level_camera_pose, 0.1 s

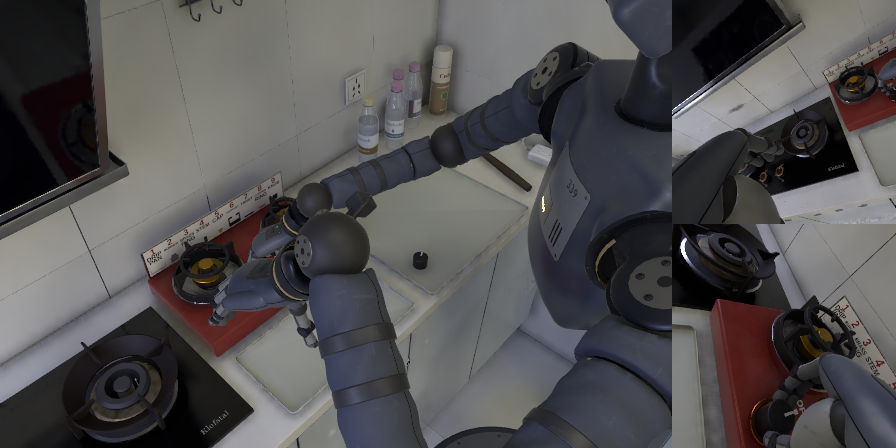R -166 934 862, 0 100 0, -100 0 -4, 27, tips 15 25 124, 23 67 125, 7 67 125, -10 43 56, -22 41 51. L -100 590 462, 0 100 0, 88 0 -48, 96, tips 15 12 123, 21 -106 124, 4 -106 125, -13 -107 122, -28 -104 102. Base. Camera 1026, -2 67 74, 100 3 0
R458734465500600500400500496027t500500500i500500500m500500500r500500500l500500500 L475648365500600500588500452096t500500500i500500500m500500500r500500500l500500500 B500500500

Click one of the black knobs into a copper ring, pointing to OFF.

R458734465500600500400500496013t503531489i498483494m500488496 L475648366
